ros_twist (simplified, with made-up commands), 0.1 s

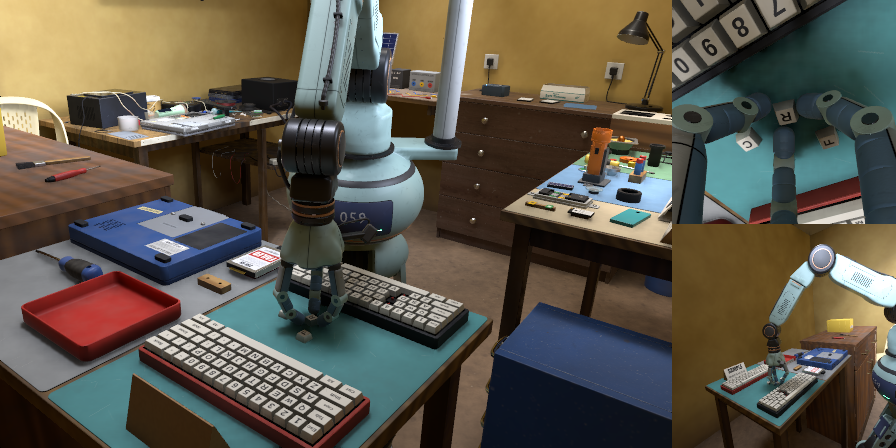R 505 -111 838, 0 0 -100, 99 -15 0, 23, tips 0 -20 147, 17 10 147, -17 10 147. Base. Camera 1238 -121 1257, -93 5 -35, 5 100 3

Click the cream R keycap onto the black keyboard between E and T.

twist: {linear: {x: 0.000, y: 0.000, z: 0.000}, angular: {x: 0.00, y: 0.00, z: 0.00}}
gripper: {position: 0.016}
thumb: {thumb_x: 0.000, thumb_y: 0.026, thumb_z: 0.000}
index: {index_x: -0.025, index_y: -0.016, index_z: 0.000}
middle: {middle_x: 0.026, middle_y: -0.015, middle_z: 0.000}
cmd_vel: {linear: {x: 0.000, y: 0.000}, angular: {z: 0.00}}
